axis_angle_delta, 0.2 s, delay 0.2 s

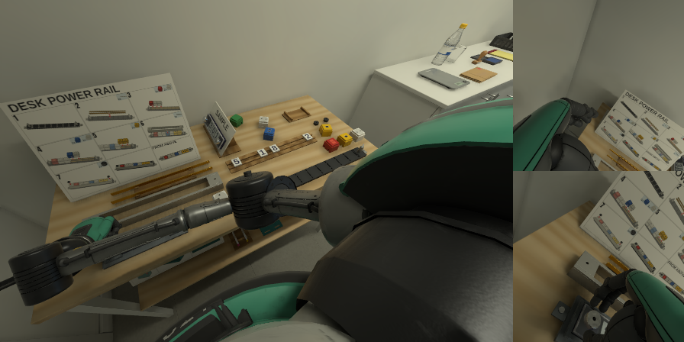R 413 174 43, 6 0 -100, 99 -11 6, 31, tips 15 24 124, 24 69 125, 6 70 125, -10 40 66, -21 39 59. L 382 329 486, 34 -75 -57, -79 -55 25, 96, tips 15 12 123, 21 -106 124, 4 -106 125, -13 -107 122, -28 -104 102. Base. Head -34 49. Camera 82 -44 537, 51 -37 -78, -57 -82 2

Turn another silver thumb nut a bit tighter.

right position: -0.7 -5.5 2.6; rotation: -0.01 0.10 1.00 11.6; gripper: 3.3; thumb: 0.0 -0.1 0.0; index: 0.0 0.1 0.0; middle: 0.0 0.0 0.0; ring: 0.0 0.0 0.0; little: 0.0 -0.1 0.1
left position: 0.0 0.0 0.0
base: 0.0 0.0 0.0
